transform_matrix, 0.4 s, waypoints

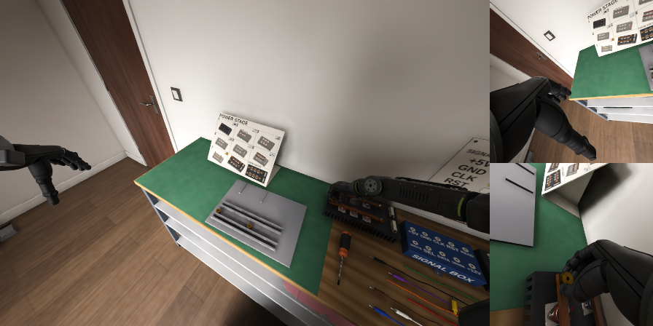R 519 -452 85, -1 -2 -100, 95 31 -1, 12, tips 12 24 104, 20 50 105, 5 48 105, -9 36 47, -19 35 42. L 425 332 404, 0 0 -100, -100 0 0, 81, tips 13 10 103, 18 -89 104, 3 -90 105, -11 -90 102, -24 -88 86. Base. Camera 136 -10 664, 75 -10 -65, -13 -99 0
right matrix: -0.310 0.951 -0.007 0.519 0.951 0.310 -0.023 -0.452 -0.020 -0.014 -1.000 0.085; gripper: 0.012; thumb: 0.012 0.024 0.104; index: 0.020 0.050 0.105; middle: 0.005 0.048 0.105; ring: -0.009 0.036 0.047; little: -0.019 0.035 0.042
left matrix: 0.000 -1.000 -0.003 0.425 -1.000 0.000 0.000 0.332 0.000 0.003 -1.000 0.404; gripper: 0.081; thumb: 0.013 0.010 0.103; index: 0.018 -0.089 0.104; middle: 0.003 -0.090 0.105; ring: -0.011 -0.090 0.102; little: -0.024 -0.088 0.086
base: 0.000 0.000 0.000

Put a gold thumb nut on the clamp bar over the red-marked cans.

right matrix: 0.252 0.968 -0.005 0.518 0.968 -0.252 -0.010 -0.451 -0.011 -0.002 -1.000 0.084; gripper: 0.000; thumb: 0.014 0.037 0.101; index: 0.019 0.044 0.103; middle: 0.004 0.040 0.100; little: -0.018 0.035 0.042
left matrix: 0.000 -1.000 -0.002 0.425 -1.000 0.000 0.000 0.331 0.000 0.002 -1.000 0.404
